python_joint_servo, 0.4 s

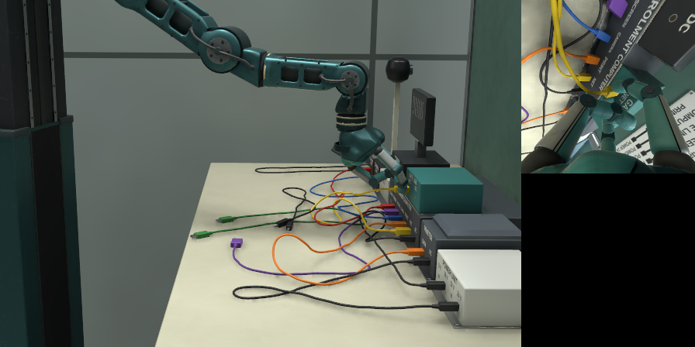R joints -4 49 38 0 -86 -13, 710 63 105, 62 19 -76, 73 23 65, 24, tips 0 29 104, 13 8 150, -15 8 150. Torso joints 790. Base. Camera 907 -1414 480, -30 92 -23, 95 31 1
arm.servo_j([-0.067, 0.855, 0.659, -0.004, -1.506, -0.231])
arm.gripper.move(0.024)
arm.move_thumb(0.000, 0.029, 0.104)
arm.move_index(0.013, 0.008, 0.150)
arm.move_middle(-0.015, 0.008, 0.150)
torso.move(0.790)
base.move(0.000, 0.000, 0.000)

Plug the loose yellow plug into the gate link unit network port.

arm.servo_j([-0.068, 0.857, 0.658, -0.003, -1.503, -0.231])
arm.gripper.move(0.033)
arm.move_index(0.019, 0.010, 0.151)
arm.move_middle(-0.019, 0.011, 0.151)
